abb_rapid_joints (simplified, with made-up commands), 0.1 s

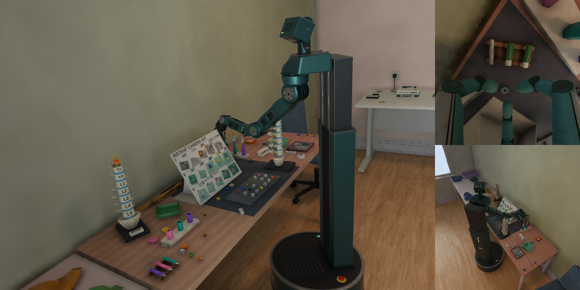R joints 49 43 60 17 -66 154, 488 -419 67, 0 0 -100, -91 42 0, 36, tips 0 -27 137, 23 13 136, -23 13 136. Torso joints 610. Base. Camera 472 1585 841, 1 -94 -33, -99 3 -12
MoveAbsJ [48.7,42.5,59.8,17.0,-65.9,154.1], v10, fine, tool0;
g_MoveTo 36.2;
Set_thumb [0.0,-26.8,136.5];
Set_index [22.6,13.0,136.1];
Set_middle [-22.8,13.2,136.3];
Set_torso [609.6];
Set_base [0.0,0.0,0.0];

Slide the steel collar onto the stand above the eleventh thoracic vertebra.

MoveAbsJ [47.6,40.1,63.5,16.1,-66.8,155.5], v150, fine, tool0;
g_MoveTo 36.4;
Set_thumb [0.0,-27.0,136.6];
Set_index [22.8,13.2,136.3];
Set_middle [-23.3,12.9,136.5];
